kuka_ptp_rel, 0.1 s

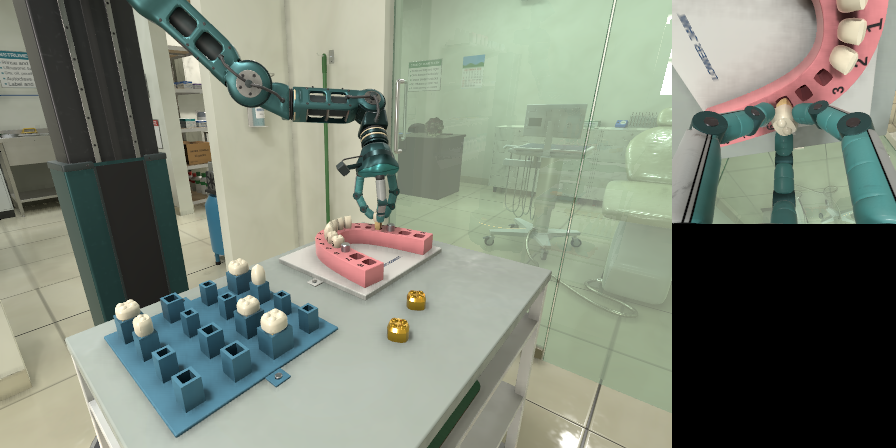R joints -46 37 49 -40 -88 -81, 476 315 81, 4 5 -100, -66 75 1, 20, tips 0 -19 153, 15 9 152, -16 10 153. Torso joints 825. Base. Camera 875 -359 321, -58 75 -32, 79 61 -2

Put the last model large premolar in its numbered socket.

PTP_REL {A1 -0.01, A2 0.24, A3 -1.11, A4 -0.03, A5 0.66, A6 0.56}
GRIP(4.8)
